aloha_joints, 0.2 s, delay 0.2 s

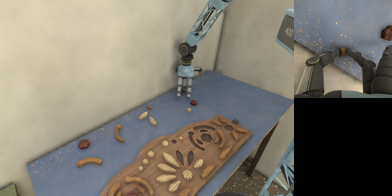R joints 76 85 21 75 -46 30 -122, 396 -629 26, 0 3 -100, -1 100 3, 22, tips 0 -24 176, 30 124 158, 0 22 178, -30 125 157. Torso joints 850. Base. Camera 404 424 661, 19 -80 -56, -98 -21 -4
[1.326, 1.487, 0.372, 1.302, -0.797, 0.527, -2.136, 0.14, 0.000, -0.024, 0.176, 0.030, 0.124, 0.158, 0.000, 0.022, 0.178, -0.030, 0.125, 0.157, 0.850, 0.000, 0.000, 0.000]

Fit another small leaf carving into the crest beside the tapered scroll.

[1.324, 1.493, 0.370, 1.295, -0.798, 0.525, -2.136, 0.11, 0.000, -0.020, 0.176, 0.030, 0.125, 0.157, 0.000, 0.018, 0.179, -0.030, 0.125, 0.156, 0.850, 0.000, 0.000, 0.000]
